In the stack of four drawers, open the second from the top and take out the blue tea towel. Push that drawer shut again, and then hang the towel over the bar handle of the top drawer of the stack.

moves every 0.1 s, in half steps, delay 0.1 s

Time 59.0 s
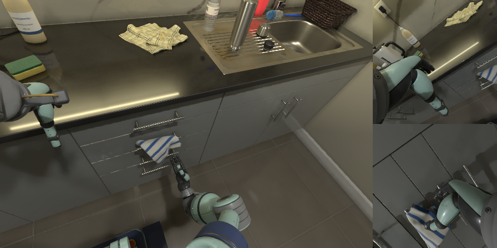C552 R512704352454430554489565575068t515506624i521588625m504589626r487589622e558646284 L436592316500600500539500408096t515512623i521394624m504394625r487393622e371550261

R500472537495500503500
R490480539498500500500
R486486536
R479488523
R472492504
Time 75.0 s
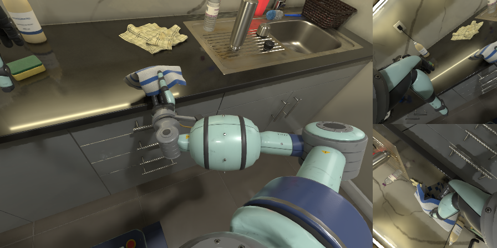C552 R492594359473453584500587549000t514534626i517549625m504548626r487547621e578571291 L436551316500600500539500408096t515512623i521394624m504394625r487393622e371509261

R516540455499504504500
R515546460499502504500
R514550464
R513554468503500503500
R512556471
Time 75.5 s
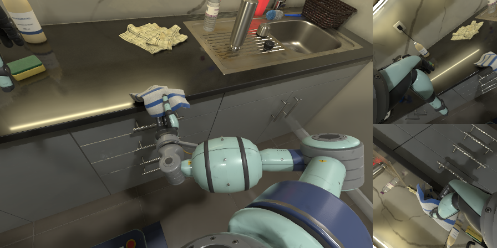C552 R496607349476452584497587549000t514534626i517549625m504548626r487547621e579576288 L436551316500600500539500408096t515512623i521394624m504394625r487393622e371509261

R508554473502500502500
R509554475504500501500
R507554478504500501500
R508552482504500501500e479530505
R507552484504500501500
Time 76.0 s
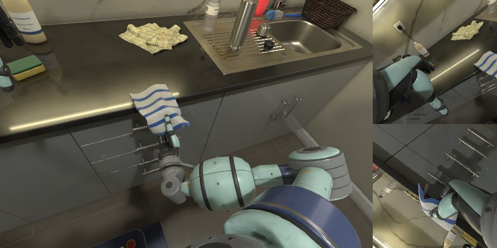C552 R498622343476449583496585552000t514534626i517549625m504548626r487547621e576583286 L436551316500600500539500408096t515512623i521394624m504394625r487393622e371509261

R505550487504500501500
R506550488504500501500
R506546490504500501500
R504544491
R503540493502500502500
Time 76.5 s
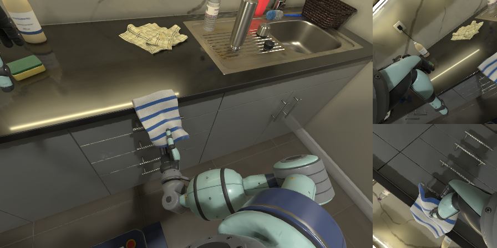C552 R499635340477445580495583555000t514534626i517549625m504548626r487547621e572591285 L436551316500600500539500408096t515512623i521394624m504394625r487393622e371509261

R503540495
R503538495502500500500
R503530495502500500500
R501520496502500502500
R502510498
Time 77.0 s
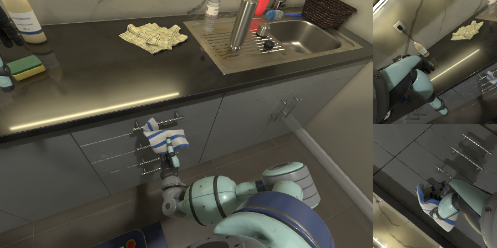C552 R499645339477443579494582557000t514534626i517549625m504548626r487547621e569597283 L436551316500600500539500408096t515512623i521394624m504394625r487393622e371509261

hold
hold
hold
hold
hold
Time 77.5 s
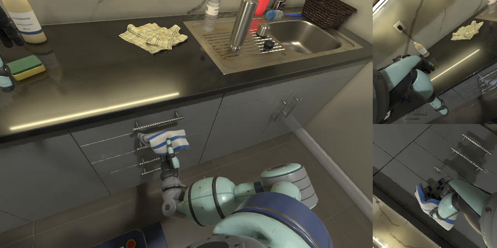C552 R499645339477443579494582557000t514534626i517549625m504548626r487547621e568597283 L436551316500600500539500408096t515512623i521394624m504394625r487393622e371509261

hold
hold
hold
hold
hold
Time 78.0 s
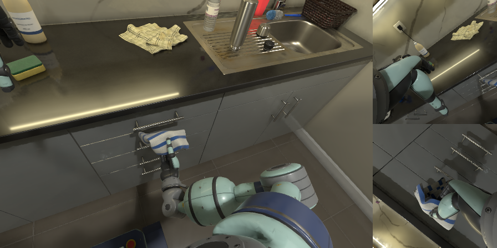C552 R499645339477443579494582557000t514534626i517549625m504548626r487547621e568597283 L436551316500600500539500408096t515512623i521394624m504394625r487393622e371509261

hold
hold
hold
hold
hold
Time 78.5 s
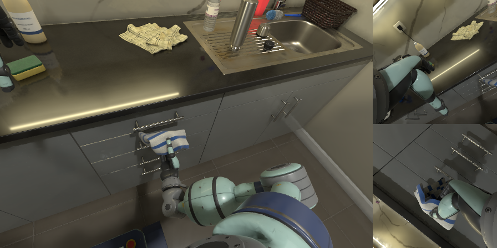C552 R499645339477443579494582557000t514534626i517549625m504548626r487547621e568597283 L436551316500600500539500408096t515512623i521394624m504394625r487393622e371509261

hold
hold
hold
hold
R502474498
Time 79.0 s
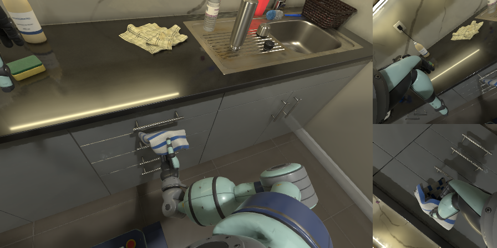C552 R499645339477443579494582557000t514534626i517549625m504548626r487547621e568597283 L436551316500600500539500408096t515512623i521394624m504394625r487393622e371509261

R501444496500500498500
R503416495499500496500e524456515
R503398495499500496500e528446516
R503390495499500496500e529444512
R503390495e530444507
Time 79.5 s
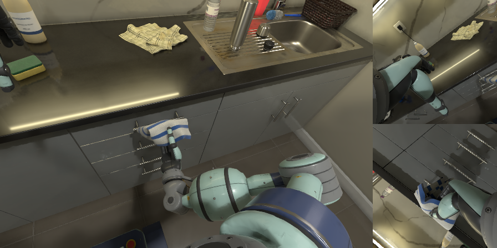C552 R500623339476445580496583556000t514534626i517549625m504548626r487547621e577584285 L436551316500600500539500408096t515512623i521394624m504394625r487393622e371509261

R500388500500500498500e523444511
R496390509497500497500e519448510
R491394523497500497500e511454512
R486398536495500497500
R481410550495500497500
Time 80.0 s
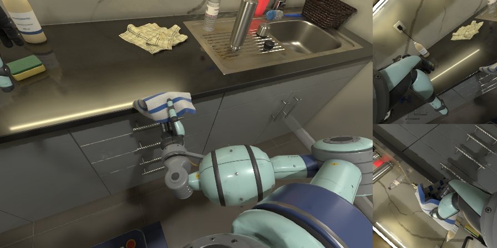C552 R498594344474449582499585553000t514534626i517549625m504548626r487547621e583569286 L436551316500600500539500408096t515512623i521394624m504394625r487393622e371509261

R475430561496500499500
R469460571498500498500
R466486577498500498500
R467500581
R468502577496500501500
